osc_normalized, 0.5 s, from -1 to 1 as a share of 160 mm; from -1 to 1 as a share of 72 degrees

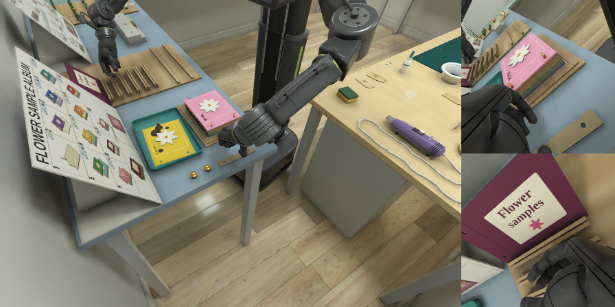R 600 -177 885, 15 95 -29, 39 -32 -86, 18, tips 13 24 105, 20 54 105, 5 55 105, -8 34 55, -18 33 50. L 512 336 833, 0 0 -100, 18 98 0, 18, tips 14 -18 91, 14 -60 91, 6 -36 62, -8 -34 55, -18 -32 50. Base. Camera 845 656 1368, -45 -46 -77, -72 69 1

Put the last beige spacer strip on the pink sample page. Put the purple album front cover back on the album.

[0.367, -0.702, -0.064, 0.087, -0.267, -0.076, 0.57, 0.000, 0.000, 0.000, 0.000, 0.000, 0.000, 0.000, 0.000, 0.000, 0.000, 0.000, 0.000, 0.000, 0.000, 0.000, 0.000, -0.002, 0.001, 0.000, 0.000, 0.000, 0.55, 0.000, 0.000, 0.000, 0.000, 0.000, 0.000, 0.000, 0.000, 0.000, 0.000, 0.000, 0.000, 0.000, 0.000, 0.000, 0.000, 0.000, 0.000]
